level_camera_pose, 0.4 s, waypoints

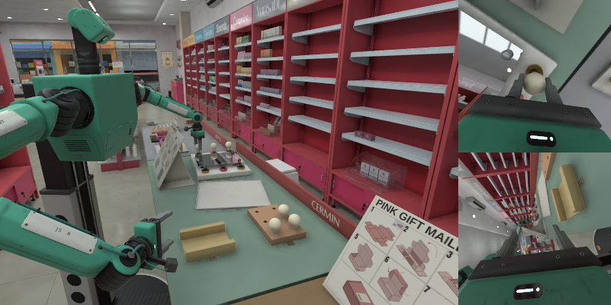R -179 435 672, 29 16 94, -1 99 -16, 74. L -218 529 1777, -1 100 -1, -58 0 81, 43. Base. Camera 618, -1 30 95, 100 2 0
R455609418529516594499599484074 L446632694499600499442500581043 B500500500

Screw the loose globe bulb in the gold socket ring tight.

L446632695500600499442501582054
